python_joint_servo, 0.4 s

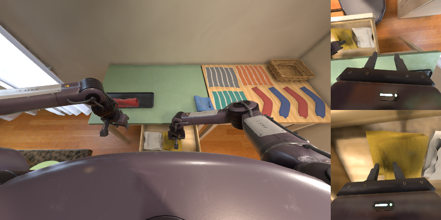R joints 55 17 -114 77 -53 -27 149, 340 -80 684, 0 -7 -100, -2 100 -7, 40. L joints 92 62 -114 126 -71 -12 142, 344 239 932, 0 0 -100, 17 99 0, 50. Torso joints 811. Base. Head 0 60. Camera 122 1 1505, 49 0 -87, 0 -100 0
right.servo_j([0.966, 0.289, -1.992, 1.344, -0.923, -0.472, 2.602])
right.gripper.move(0.040)
left.servo_j([1.606, 1.090, -1.988, 2.204, -1.244, -0.214, 2.474])
left.gripper.move(0.050)
torso.move(0.811)
base.move(0.000, 0.000, 0.000)
head.move(0.001, 1.051)

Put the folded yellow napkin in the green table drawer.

right.servo_j([0.957, 0.254, -1.986, 1.307, -0.949, -0.475, 2.614])
right.gripper.move(0.028)
head.move(0.001, 1.049)
